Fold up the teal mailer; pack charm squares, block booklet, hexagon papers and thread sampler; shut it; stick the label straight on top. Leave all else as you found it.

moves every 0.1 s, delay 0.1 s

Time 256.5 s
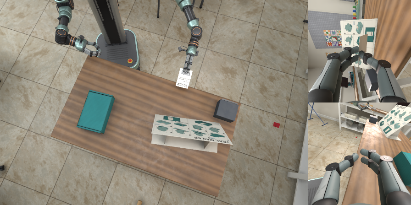C577 R407801407591536480489473404004t500489645i512510646m488510646e341798495 L546788373476521405505598520000t500505645i512492646m488493646e527764500

B496447556
L499499500 B497442562
B497438567
B497434572
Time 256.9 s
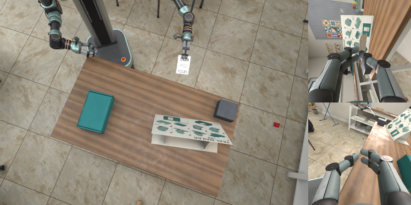C577 R401801407593536496506473404004t500489645i512510646m488510646e320798482 L544789398493521402501598521000t500506645i512492646m488493647e502764519

B496430575
B496429576
B497427579
B497428577
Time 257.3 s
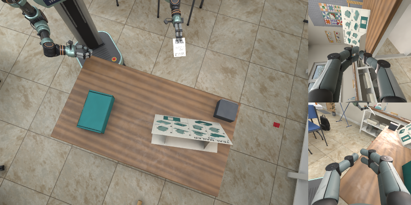C577 R392800405592536517528473408004t500489645i512510646m488510646e298798460 L534788429515521403497598520000t500506645i512492646m488493647e466764537

B497429576
B496431574
B497434572
B497437568
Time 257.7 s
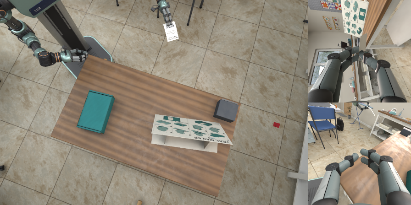C577 R385801402586536537548473416004t500489645i512510646m488510646e281798435 L518789456536521409492598519000t500506645i512492646m488493647e428764546

B497442562
B496447557
B496456549
B497462542
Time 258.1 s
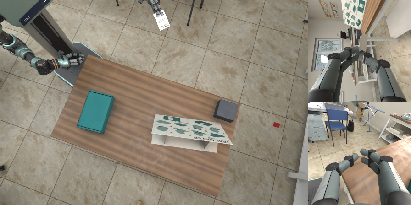C577 R380801397578536551561473425004t500489645i512510646m488510646e272798413 L502788473551521417489598518000t500506645i512492646m488493647e398764548

B497469534
B498477525
B499485516
hold
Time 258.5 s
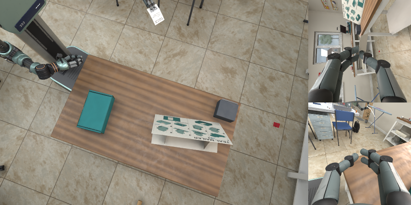C577 R378801395574536557567473431004t500489645i512510646m488510646e269798402 L493788480558521421488598517000t500506645i512492646m488493647e384764547

hold
hold
hold
hold
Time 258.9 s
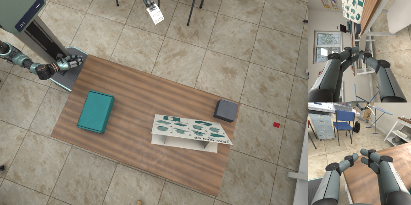C577 R379801396574536557567473431004t500489645i512510646m488510646e269798402 L494789481558521421488598516000t500506645i512492646m488493647e384764547

hold
hold
hold
hold
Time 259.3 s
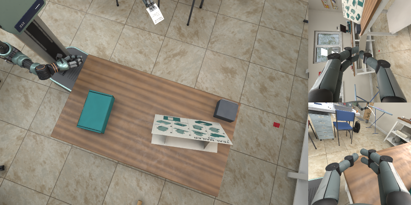C577 R378801396574536557567473431004t500489645i512510646m488510646e269798402 L494789481558521421488598517000t500506645i512492646m488493647e384764547

hold
hold
hold
B499497502
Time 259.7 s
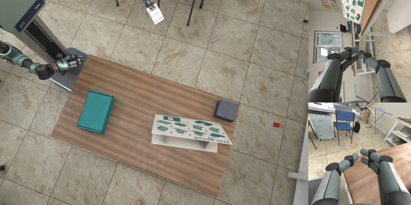C577 R378801396574536557567473431004t500489645i512510646m488510646e269798402 L494789481558521421488598517000t500506645i512492646m488493647e384764547

B498492506
B497487509
B496483512
B495479515
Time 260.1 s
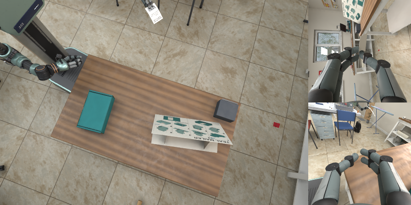C577 R377801394572536559569473432004t500489645i512510646m488510646e266798397 L490789482559521422487598516000t500506645i512492646m488493647e378764545

B494475519
B494471522
B493467524
B492463527
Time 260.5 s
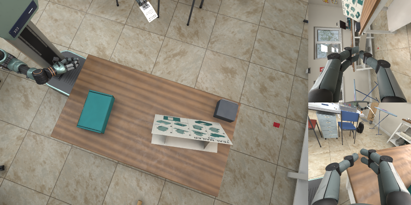C577 R372801390568536563573473437004t500489645i512510646m488510646e262798386 L479789485564521426486598515000t500506645i512492646m488493647e364764541

B491459530
B490456532
B489452535
B489448539
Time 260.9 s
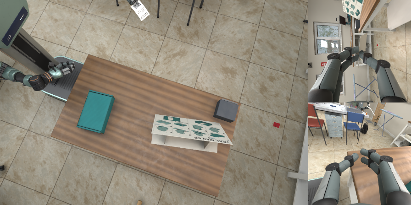C577 R365801383562536569578473444004t500489645i512510646m488510646e255798369 L462789488571521433485598514000t500506645i512492646m488493647e342764532

B489445540
B488443541
B488440544
B487437547
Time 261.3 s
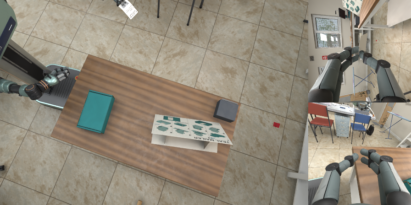C577 R356801373553536577585473454004t500489645i512510646m488510646e250798345 L440789489579521442483598512000t500506645i512492646m488493647e316764518

B487436547
B486432550
Lt500492496i500507497m500508496 B487431550
B486428553
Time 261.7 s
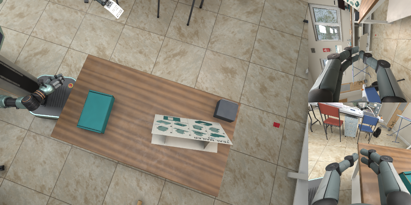C577 R348801360541536584590473467004t500489645i512510646m488510646e247798318 L415789487586521454482598510000t500506645i512492646m488493647e287764498

B486427554
B485426554
B485426553
B485426554
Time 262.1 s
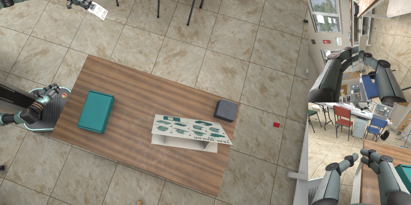C577 R342801344528536589595473482004t500489645i512510646m488510646e249798286 L387788480593521468480598507000t500505645i512492646m488493646e260764471

B486424556
B486425555
B485425555
B485425555
